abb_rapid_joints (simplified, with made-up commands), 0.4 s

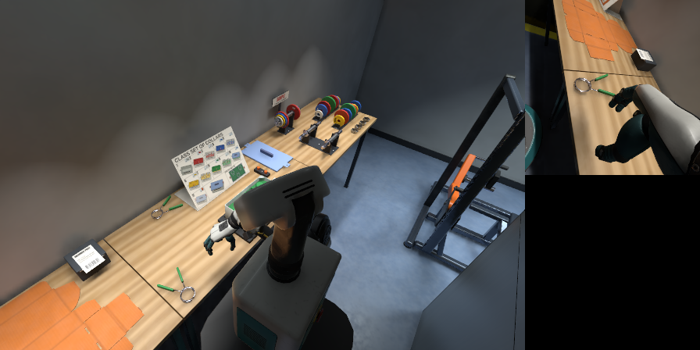R joints -10 20 140 42 -93 -19, 323 -185 160, -3 5 -100, 71 71 2, 67, tips 15 5 124, 24 88 125, 6 88 125, -10 40 66, -22 39 59. Torso joints 430. Base. Camera -113 280 1099, 38 -65 -65, -84 -55 5
MoveAbsJ [-10.0,19.7,140.0,42.3,-92.5,-19.1], v10, fine, tool0;
g_MoveTo 67.4;
Set_thumb [14.9,5.4,124.3];
Set_index [23.6,87.8,125.3];
Set_middle [6.4,87.9,125.4];
Set_ring [-10.0,40.2,66.0];
Set_little [-21.6,39.5,59.4];
Set_torso [429.8];
Set_base [0.0,0.0,0.0];

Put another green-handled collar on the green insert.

MoveAbsJ [-10.8,22.5,139.8,44.0,-90.1,-18.1], v400, fine, tool0;
g_MoveTo 67.9;
Set_thumb [15.0,5.0,124.4];
Set_index [23.3,88.1,125.3];
Set_middle [6.4,88.3,125.4];
Set_ring [-10.1,40.3,65.4];
Set_little [-21.3,39.4,58.8];
Set_base [23.5,95.3,4.3];
